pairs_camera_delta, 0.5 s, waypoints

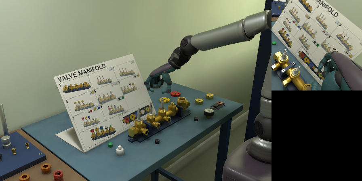R 92 13 1220, -4 96 26, -91 -14 39, 19, tips 17 24 106, 17 71 108, 6 44 74, -10 40 65, -21 38 59. Base. Camera 632, -1 -92 -38

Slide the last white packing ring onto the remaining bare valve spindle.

position x=+106 y=-4 z=+170 rotation rx=-0.8 ry=-1.2 rz=-1.4 grip=+1 thumb thumb_x=+0 thumb_y=+0 thumb_z=+0 index index_x=+0 index_y=+1 index_z=+0 middle middle_x=+0 middle_y=+0 middle_z=+0 ring ring_x=+0 ring_y=+0 ring_z=+1 little little_x=+0 little_y=+1 little_z=+1
